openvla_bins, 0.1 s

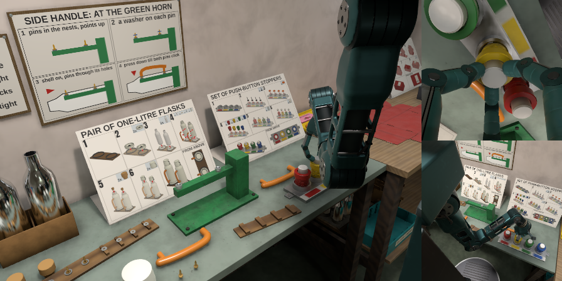R 367 56 1102, 5 90 44, -46 41 -78, 24, tips 0 -18 152, 20 11 151, -18 10 152. Base. Camera 1391, -5 -90 -44

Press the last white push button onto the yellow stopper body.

127 128 128 128 128 128 16 128 124 130 133 131 131 124 131 131 128 128 128
